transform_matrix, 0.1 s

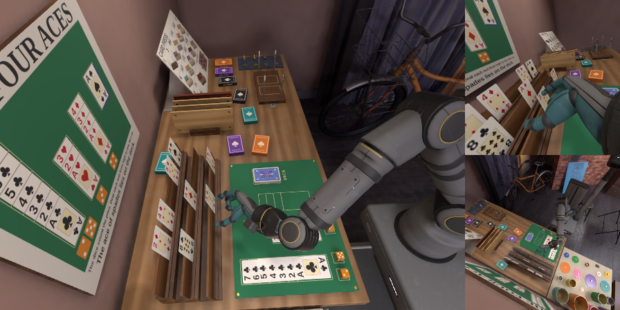R 607 -56 955, 85 0 -53, 0 -100 0, 39, tips 13 4 105, 12 75 106, 5 37 62. Base. Camera 560 235 1524, 1 -64 -77, -100 4 -4
matrix: 0.531 -0.002 0.848 0.607 -0.002 -1.000 -0.002 -0.056 0.848 -0.001 -0.531 0.955; gripper: 0.039; thumb: 0.013 0.004 0.105; index: 0.012 0.075 0.106; middle: 0.005 0.037 0.062
base: 0.000 0.000 0.000

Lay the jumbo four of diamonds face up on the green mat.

matrix: 0.317 0.002 0.948 0.676 0.001 -1.000 0.002 -0.061 0.948 0.001 -0.317 0.968; gripper: 0.040; thumb: 0.013 0.003 0.105; index: 0.012 0.076 0.106; middle: 0.005 0.037 0.063
